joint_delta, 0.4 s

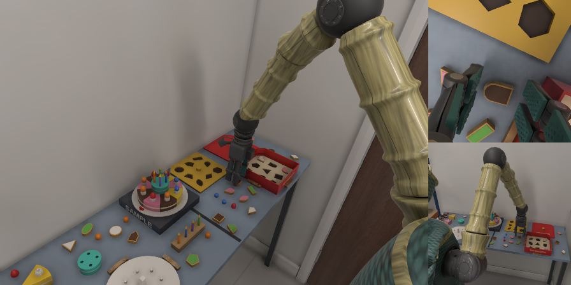R joints 142 0 -16 114 19 -31 142, 665 -355 44, 0 0 -100, 16 -99 0, 50. Torso joints 510. Base. Camera 225 387 714, 51 -67 -53, -75 -65 10

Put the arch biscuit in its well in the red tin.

R488504503501504514497500 B500500500
